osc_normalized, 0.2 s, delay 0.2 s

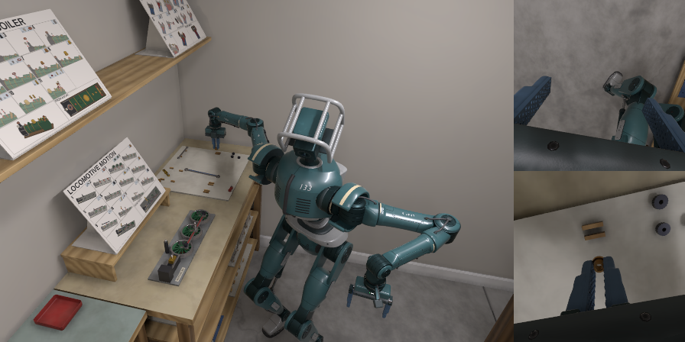R -125 -771 75, 0 0 -100, -54 84 0, 12. L 189 420 33, 0 0 -100, 42 -91 0, 110. Base. Camera 1050 703 1107, -61 -59 -54, -71 71 2

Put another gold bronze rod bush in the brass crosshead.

[0.301, 0.133, 0.036, -0.007, 0.004, 0.070, 1.00, 0.000, 0.000, 0.000, 0.000, 0.000, 0.000, -1.00, 0.000, 0.000, 0.000]
